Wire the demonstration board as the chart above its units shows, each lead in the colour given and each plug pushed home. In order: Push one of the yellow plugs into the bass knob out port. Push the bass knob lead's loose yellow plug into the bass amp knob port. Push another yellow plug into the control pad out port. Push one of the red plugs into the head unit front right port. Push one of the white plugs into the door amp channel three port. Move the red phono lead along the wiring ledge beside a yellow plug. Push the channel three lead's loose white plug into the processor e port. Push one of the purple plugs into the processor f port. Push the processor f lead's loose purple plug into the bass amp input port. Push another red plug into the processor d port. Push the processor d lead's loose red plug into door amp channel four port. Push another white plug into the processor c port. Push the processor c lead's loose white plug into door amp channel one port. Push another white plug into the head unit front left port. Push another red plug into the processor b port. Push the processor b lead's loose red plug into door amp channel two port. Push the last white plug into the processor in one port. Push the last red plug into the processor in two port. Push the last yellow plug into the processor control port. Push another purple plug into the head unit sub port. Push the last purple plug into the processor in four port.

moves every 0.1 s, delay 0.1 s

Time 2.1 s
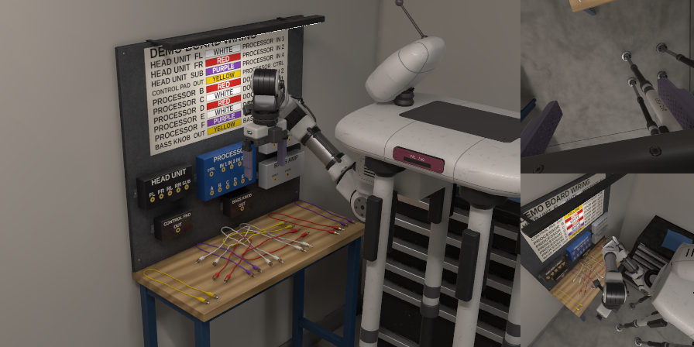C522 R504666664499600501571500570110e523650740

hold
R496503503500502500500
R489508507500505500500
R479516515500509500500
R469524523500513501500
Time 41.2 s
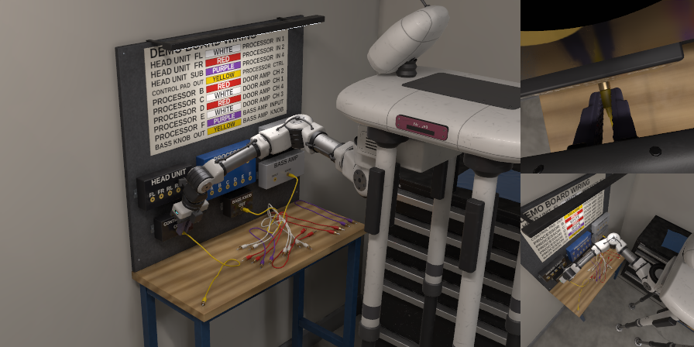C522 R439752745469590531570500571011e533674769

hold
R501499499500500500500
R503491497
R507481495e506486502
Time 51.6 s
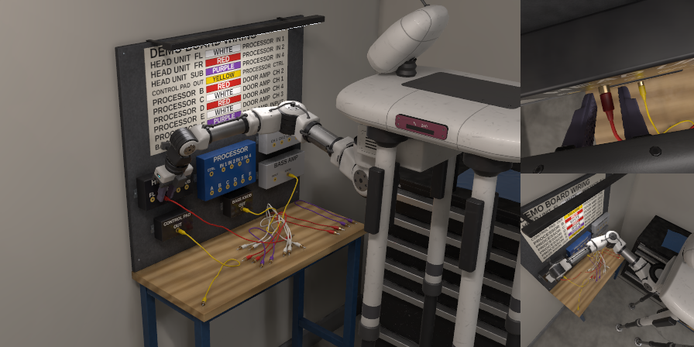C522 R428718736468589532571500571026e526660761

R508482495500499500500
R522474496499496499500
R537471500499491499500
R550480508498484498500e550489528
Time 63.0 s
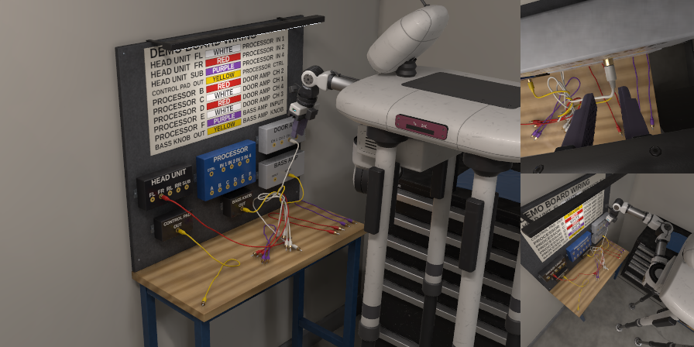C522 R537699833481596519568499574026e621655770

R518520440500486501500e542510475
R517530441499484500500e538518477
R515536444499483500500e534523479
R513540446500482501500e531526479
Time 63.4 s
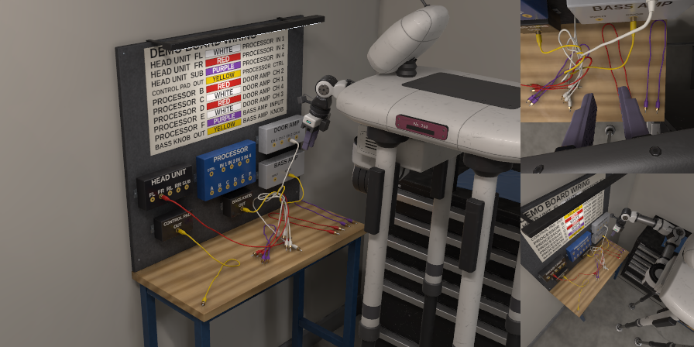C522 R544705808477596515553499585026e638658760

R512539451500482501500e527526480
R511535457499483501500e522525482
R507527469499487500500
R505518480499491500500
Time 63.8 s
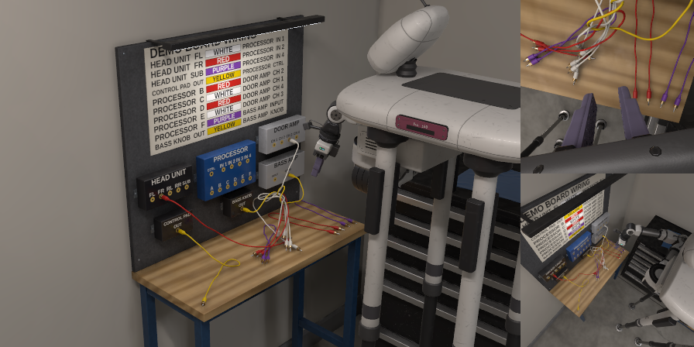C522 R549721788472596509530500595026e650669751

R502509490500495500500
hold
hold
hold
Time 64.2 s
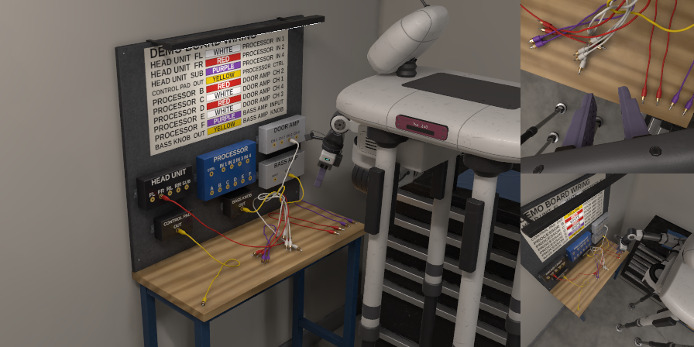C522 R550726782472596506521500598026e652672749

R493503496
R484507491500499500500
R471513484500497500500
R460518479500495500500e471501530
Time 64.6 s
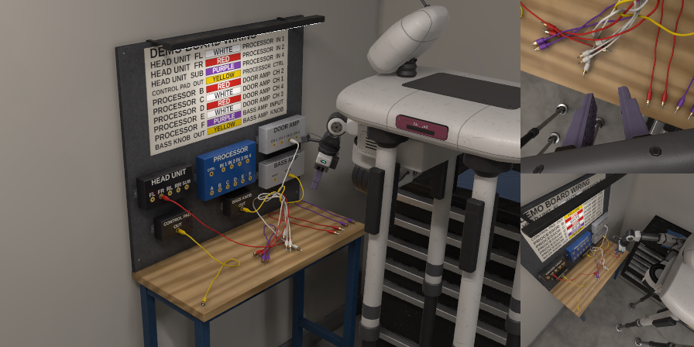C522 R544728779471596506520500598026e648673754

R453522474500491499500e460502537
R449523471500487499500e454507539
R448525470500484500500e449512537
R448526471500482500500e445515534
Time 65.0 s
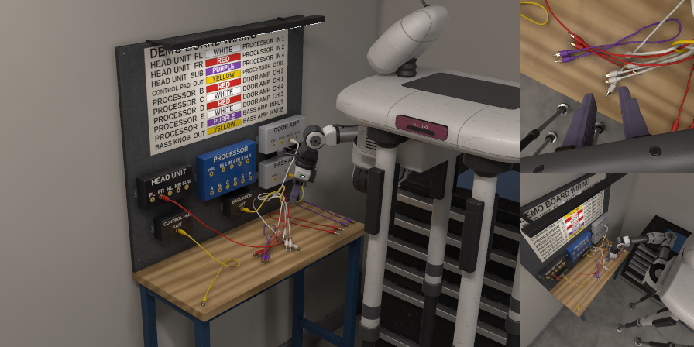C522 R523738767472596501502500600026e629676770

R449529474500480499500e440516530
R451533477500478499500e440518525
R457535483500479499500
R464533489500481500500
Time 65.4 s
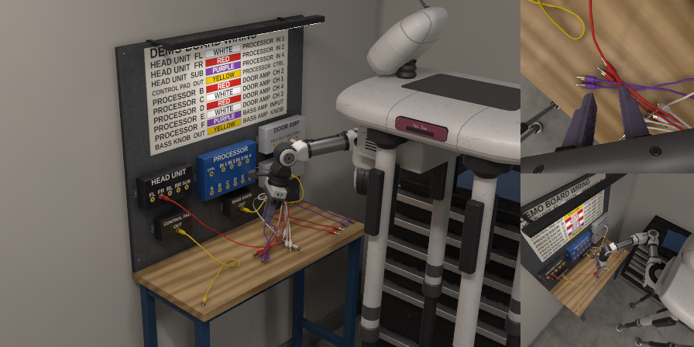C522 R504750758474596493476500597026e610681779

R475528494500485500500
R485519498500490500500
R493510500
hold
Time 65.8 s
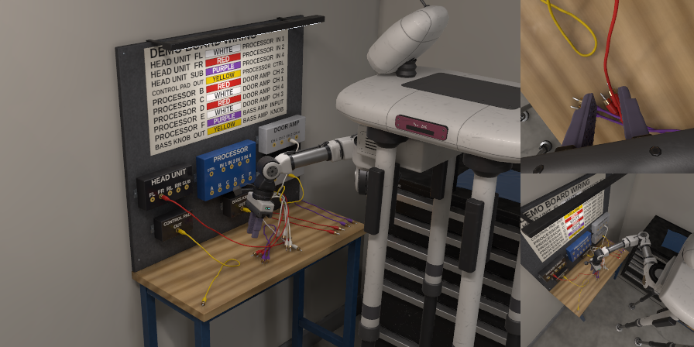C522 R495761756477597488457501591026e596688782

hold
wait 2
R499503500
R498508499
R497514498
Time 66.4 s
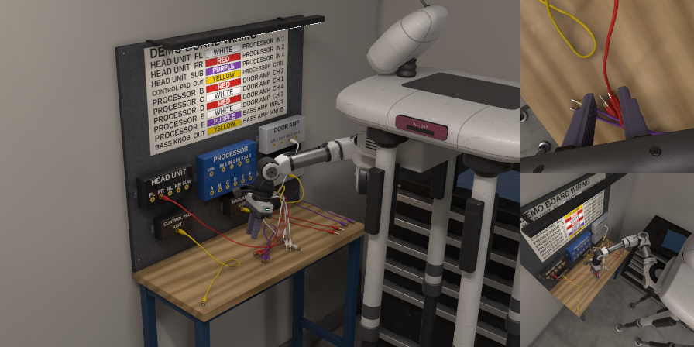C522 R495761756477597489458500591026e595689782

R496518498e493507500
R496519498500499500500e493507500
R495517498
R496514499
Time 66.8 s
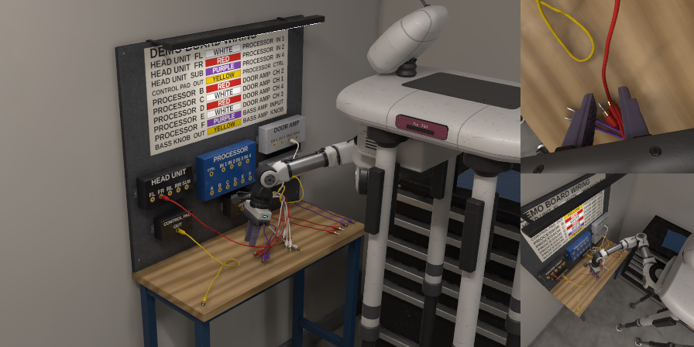C522 R493769755477597488457501590026e592693782

R498509499
R499505500
hold
R500500500
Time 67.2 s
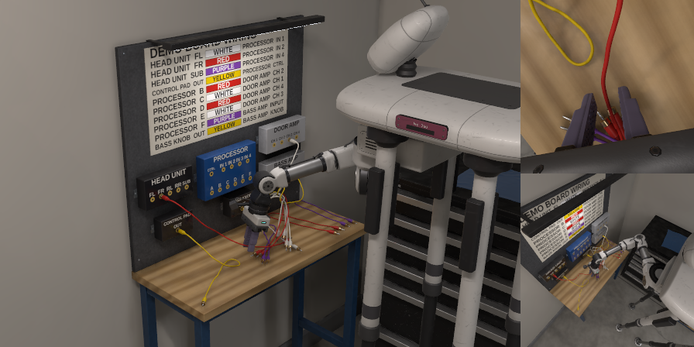C522 R492772754477597488457501590026e591695782

R500500499501500500474
hold
R500500500
hold
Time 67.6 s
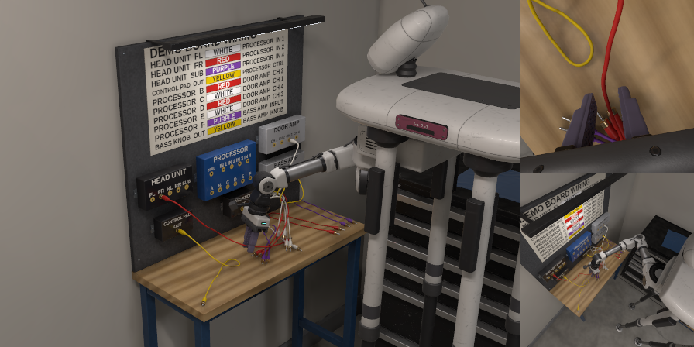C522 R492772754477597489457500590026e591695782

hold
hold
hold
hold
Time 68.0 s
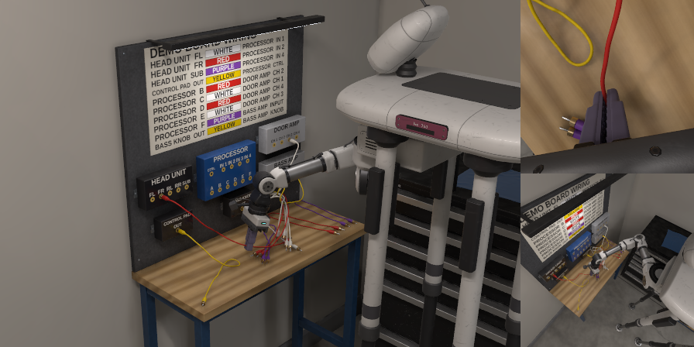C522 R492772754477597489457500590003e591695782

R498495496
R495490491500500499500
R493482485501500498500
R492475481501500497500
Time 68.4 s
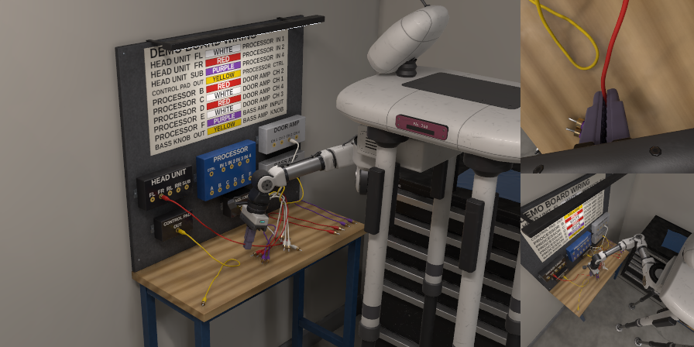C522 R491770752478597489457500590003e590694782

R493465481502500495500e476475503
R496457483502500494500e477470502
R501451487503500494500
R505452490503500494500
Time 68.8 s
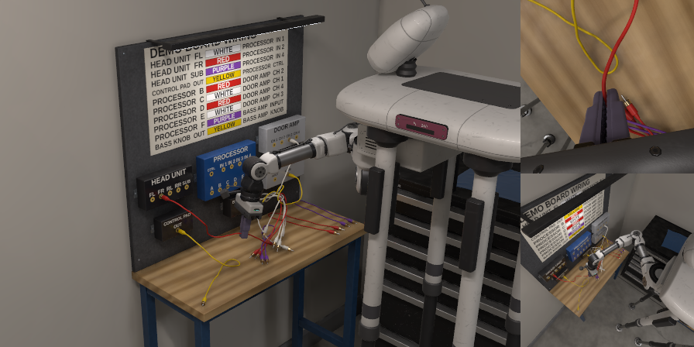C522 R489751744485599493457500590003e580682783

R501461482503499493500e479469498
R493473470503498493500
R485492461503498494500
R480508458502499495500
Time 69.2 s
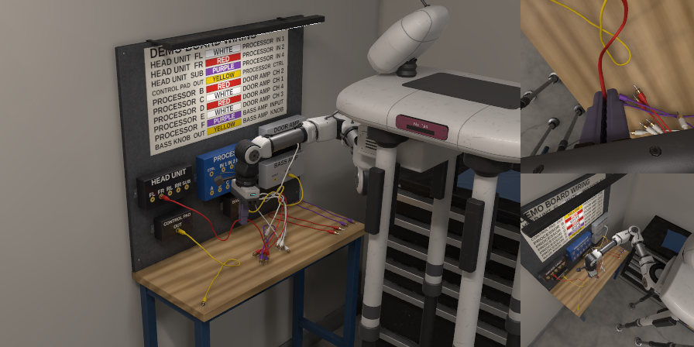C522 R487739735494600497456500590003e571673782

R478518458501499496500e446504486
R476521459501498497500
R474525463501498499500
R472529468501498499500
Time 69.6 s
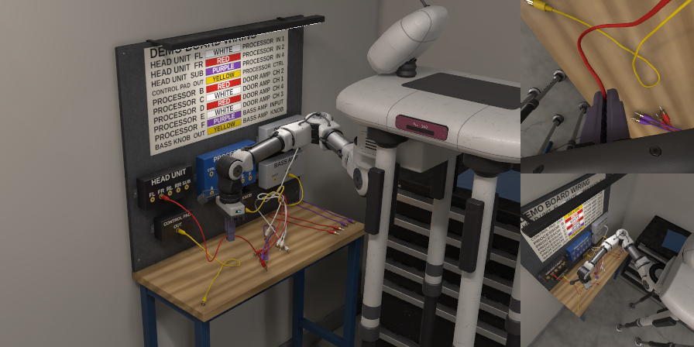C522 R478747718500600499454500589003e549674777

R471532473500498500500
R471534476
R471535478500498501500e468518478
R471534479
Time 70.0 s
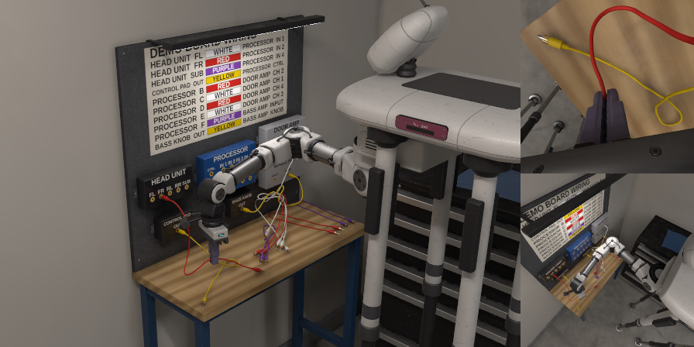C522 R466761707500600500452500588003e532683768

R474529481
R479524484500499500500
R485517489
R490512493500499501523
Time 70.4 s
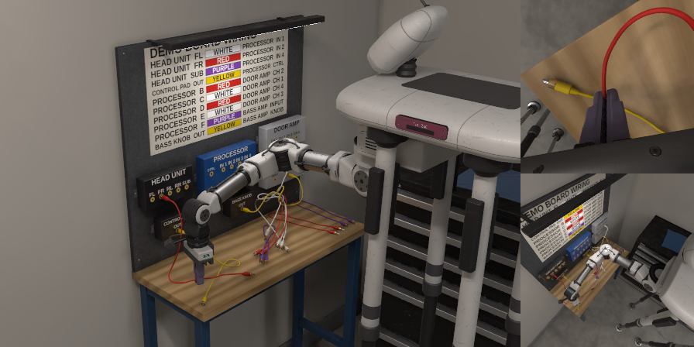C522 R456772699501600500450500587003e521690759

R495506497
hold
hold
hold
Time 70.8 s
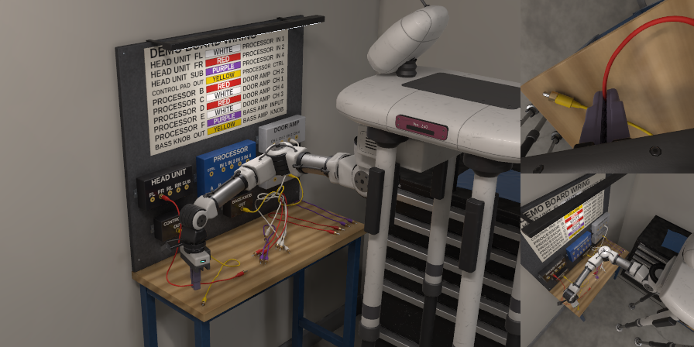C522 R454775698500600500449500586009e519693757

hold
R500498500
R501492500
R504484500e502488504
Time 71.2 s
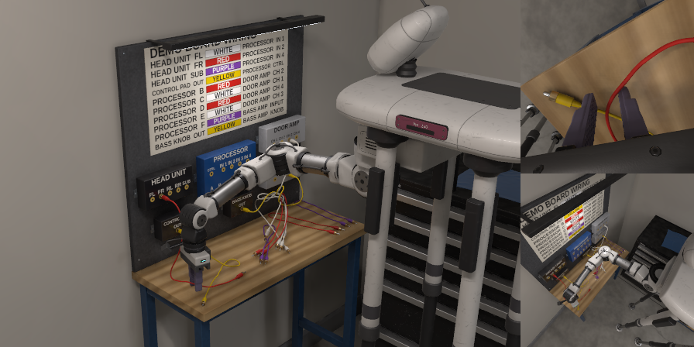C522 R454773698500600500449500586026e519692757

R509473502e506483508
R515465504e511481512
R521464506e516478516
R524469508
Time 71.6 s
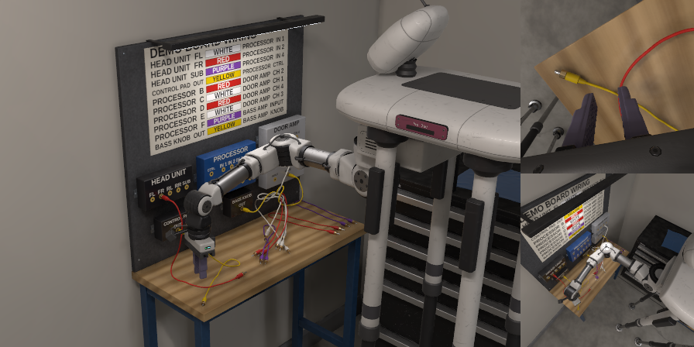C522 R460760699499600500450500586026e523684762

R521478508
R514485505
R507493502
hold
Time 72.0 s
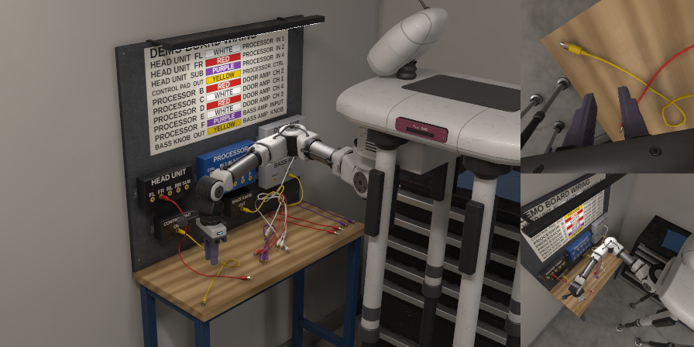C522 R466754702499600500450500586026e528680766

hold
hold
hold
hold
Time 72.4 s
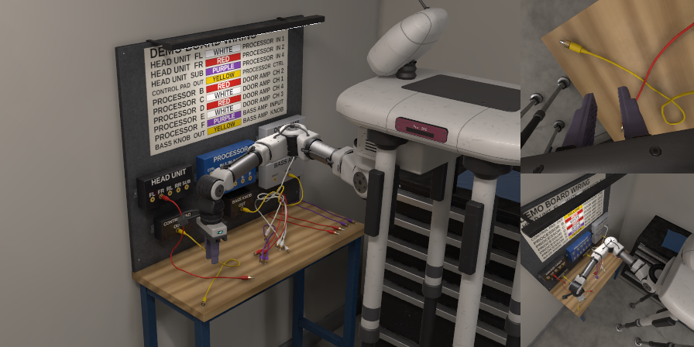C522 R466753702500600500450500586026e528680766

hold
hold
hold
hold
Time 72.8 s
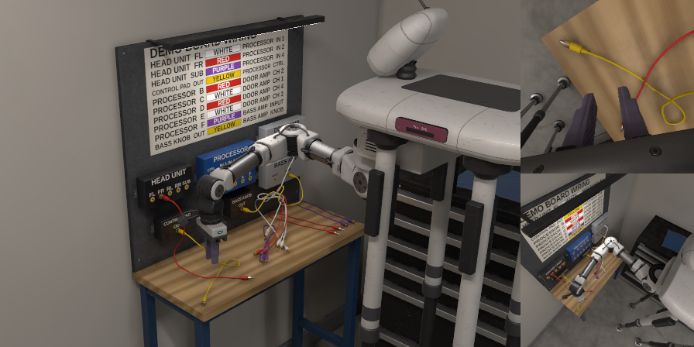C522 R466753702500600500450500586026e528680766

hold
hold
R501500501
R508498504
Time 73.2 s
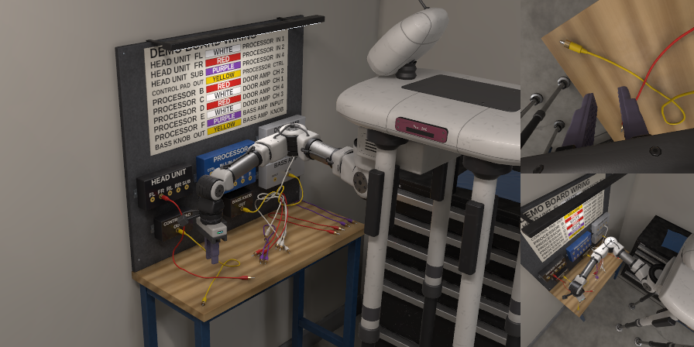C522 R466753702500600500450500586026e528680766

R518495508
R532492515502499498500
R542491522505498495500e526486515
R547490532508496492500e528479514
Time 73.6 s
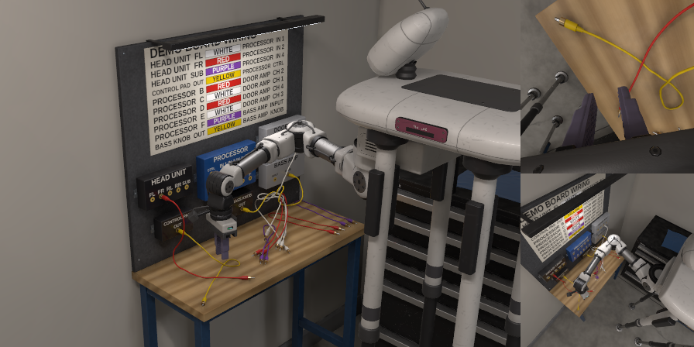C522 R476751706501600502449499586026e534679770

R547490542511495489500e527475511
R543491552514494487500e526475509
R538493558515494486500e524475506
R531495562515495486500e521478504
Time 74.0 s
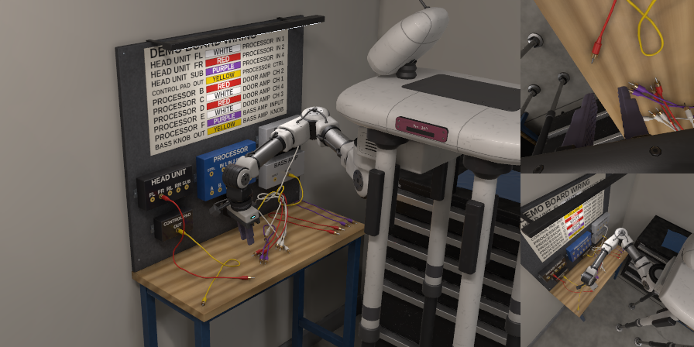C522 R496747728518596522441493580026e549667776

R526497563516495487500e515481501
R520502565516495488500e512486501
R515508566515496489500e507491500
R508517564514497490500
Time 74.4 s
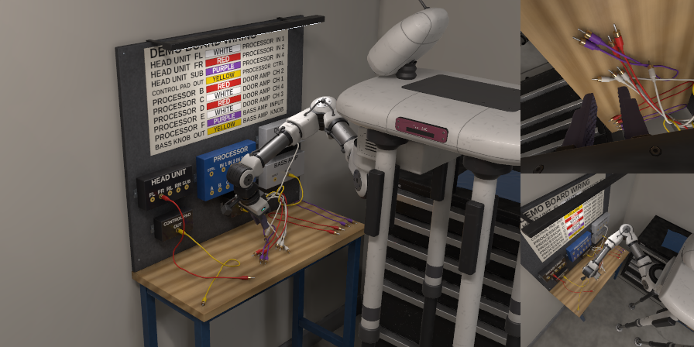C522 R505747751530586541435487575026e554661776

R503525559513497492500
R497532548511497494500
R493534537509498495500
R491529524506499497500e481518496
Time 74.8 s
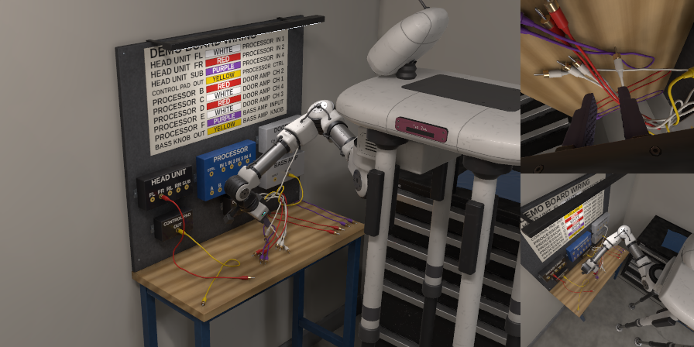C522 R506758773537575555431483570026e553665777

R492521514504499498500
R496510506
hold
R499500501
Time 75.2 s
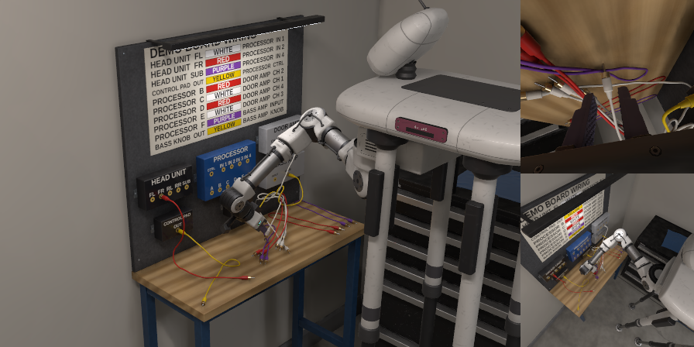C522 R504765779539571559429482568026e547670776

hold
R500501500
R502503502498500501500
R504505505497499503500
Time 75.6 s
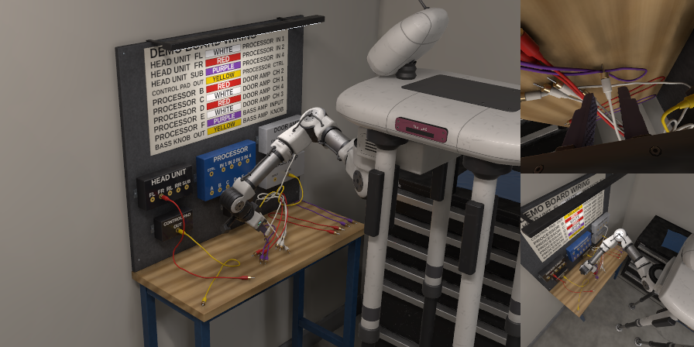C522 R503765779538571559429481568026e547670776

R506508508495499505500
R508510510493499506500
R508510510494499505500
R507509509495499504500
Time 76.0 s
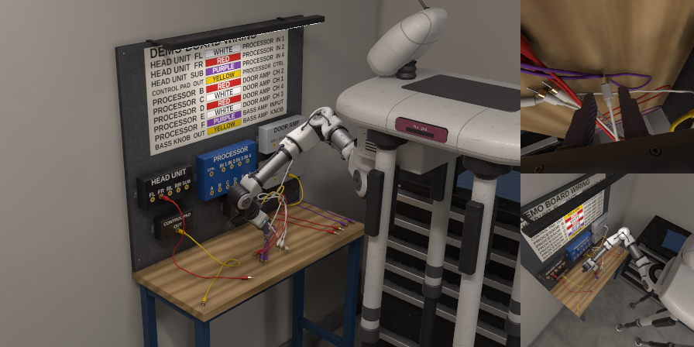C522 R507769783532579553430482569026e557671779

R505508507
R504507506498500502500
R504507505
R503506505
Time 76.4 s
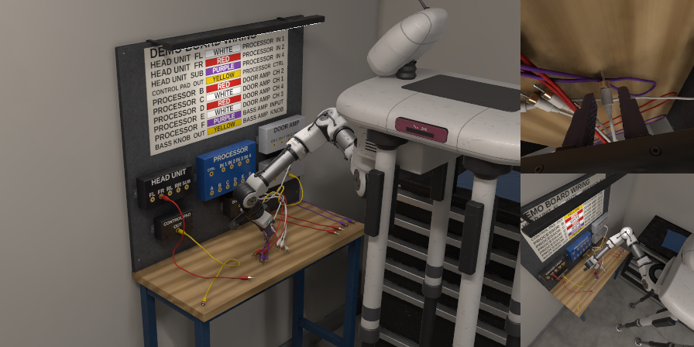C522 R508772785530581550430482569026e560672780

R501503503
hold
hold
R500500500500500500474
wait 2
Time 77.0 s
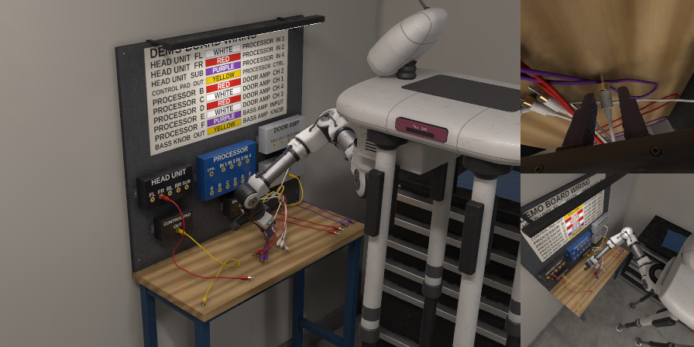C522 R509773786529581550430483569026e561673780

hold
hold
hold
R498496497
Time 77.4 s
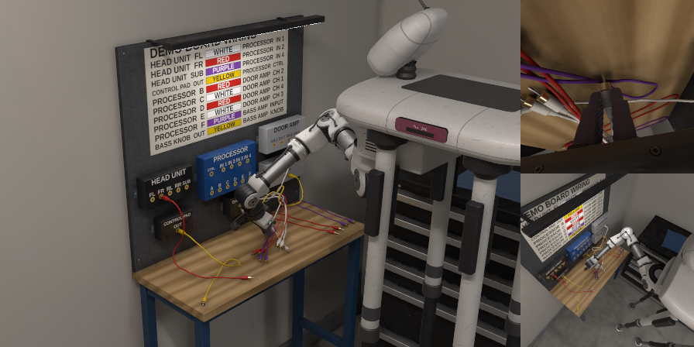C522 R509773786529581550430483569011e561673780

R495489492
R495477486498503502500e501484498
R498464481494509505500e512476499
R503452480490516509500
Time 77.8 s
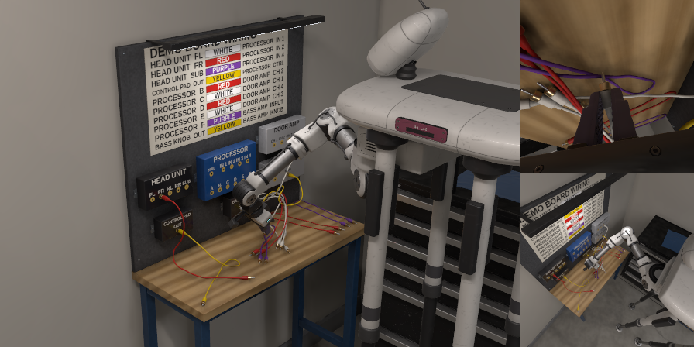C522 R507768783529582549431482570011e561670780

R508445480487521512500
R510442481486525516500e553476500
R509443482487528520500e558480497
R505451485489530522500e557487495
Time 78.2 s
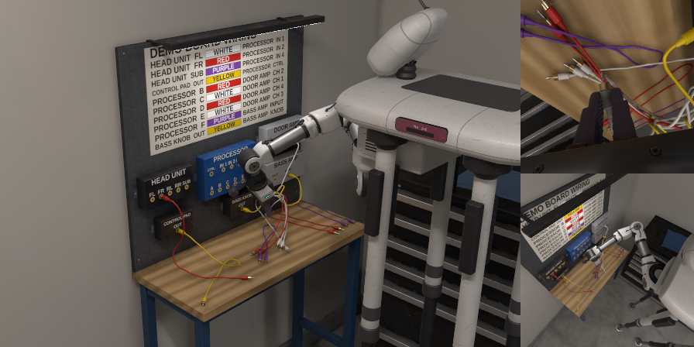C522 R510747775524593527457485589011e577659780

R500464491491531524500e553497494
R495477498493531525500e548504494
R491486504497531526500e543510494
R487493512501532526500e535511494
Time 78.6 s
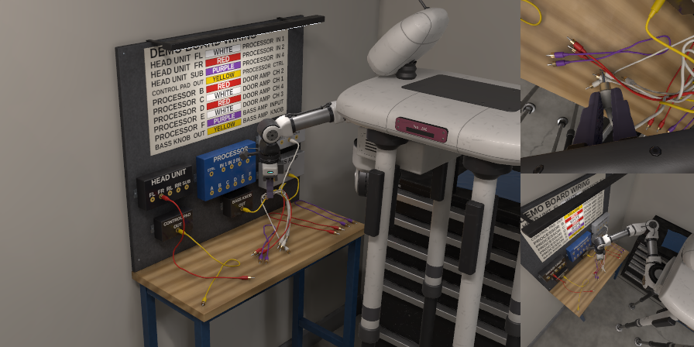C522 R509730771494599509509492599011e603658777

R482499521503532525500e525512496
R479504528506530523500
R479507530508528520500
R482507527508523516500
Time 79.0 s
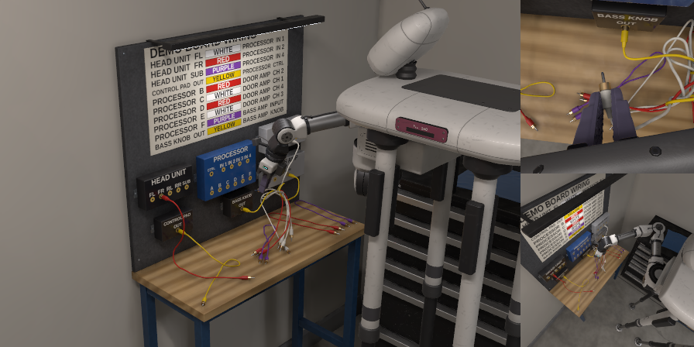C522 R503729779469593521549497587011e610661776

R487505520506516511500
R492503512504510507500
hold
R499501501
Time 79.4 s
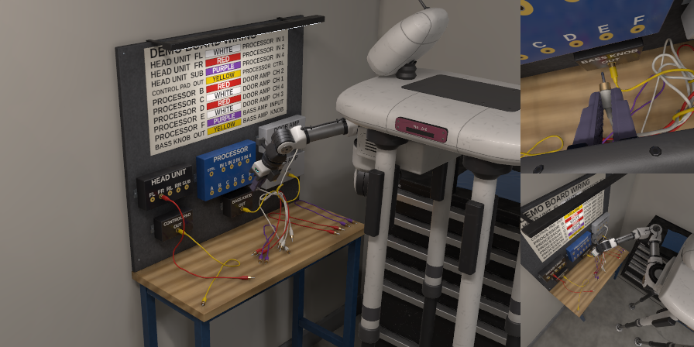C522 R497731787460584537569501572011e608667778

hold
hold
R499499503501500500500
R497499507501500501500
